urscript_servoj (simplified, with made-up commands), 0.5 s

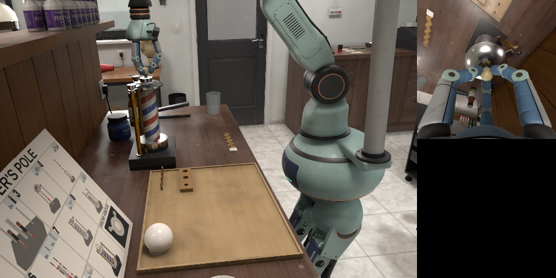R joints 6 26 65 2 84 -8, 558 -55 311, 1 3 -100, 100 3 1, 16, tips 0 -16 145, 14 8 146, -14 8 146. Torso joints 314. Base. Camera 454 982 494, -8 -92 -39, -99 10 -3
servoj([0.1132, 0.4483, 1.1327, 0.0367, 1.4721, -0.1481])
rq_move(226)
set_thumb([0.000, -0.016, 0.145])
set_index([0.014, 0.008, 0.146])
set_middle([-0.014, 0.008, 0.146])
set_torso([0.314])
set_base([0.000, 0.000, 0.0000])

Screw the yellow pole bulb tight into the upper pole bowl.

servoj([0.1122, 0.4287, 1.1713, 0.0350, 1.4292, 0.9940])
rq_move(253)
set_thumb([0.000, -0.007, 0.142])
set_index([0.002, 0.001, 0.139])
set_middle([-0.002, 0.002, 0.140])
